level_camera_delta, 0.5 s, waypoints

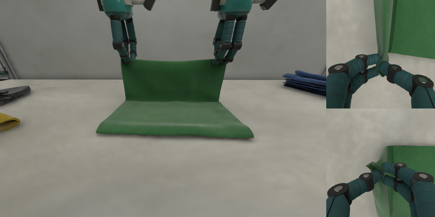R 152 12 343, 1 98 20, -4 20 -98, 0, tips 0 -6 141, 12 9 144, -12 8 144. L -99 10 352, 1 98 19, -5 19 -98, 0, tips 0 5 141, 12 -8 144, -12 -8 144. Base. Head 0 25. Camera 945, 0 42 91, 100 0 0

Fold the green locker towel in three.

R498507460507500500500t500521488i500481491m500481490 L499506461507500500500t500480488i500519490m500519491 B499500500 E500500
